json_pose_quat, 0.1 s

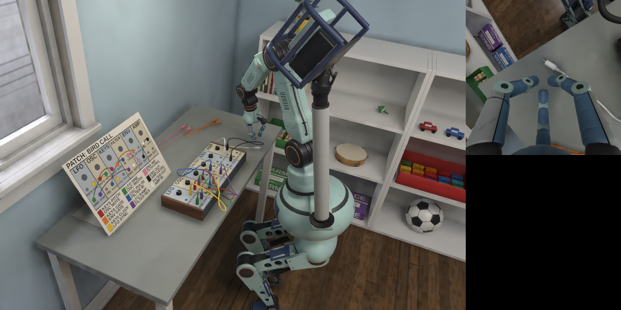R 162 -315 810, -26 -6 -96, 94 22 -27, 18, tips 0 -17 146, 14 9 147, -15 8 146. Base. Camera 155 1247 1787, 6 -81 -58, -99 -12 7
{"arm": {"position": [0.162, -0.315, 0.810], "rotation": [0.083, -0.614, -0.778, 0.105], "gripper": 0.018, "thumb": [0.000, -0.017, 0.146], "index": [0.014, 0.009, 0.147], "middle": [-0.015, 0.008, 0.146]}, "base": [0.000, 0.000, 0.000]}

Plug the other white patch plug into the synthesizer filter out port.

{"arm": {"position": [0.155, -0.301, 0.787], "rotation": [0.082, -0.611, -0.780, 0.105], "thumb": [0.000, -0.018, 0.146], "middle": [-0.016, 0.009, 0.146]}}
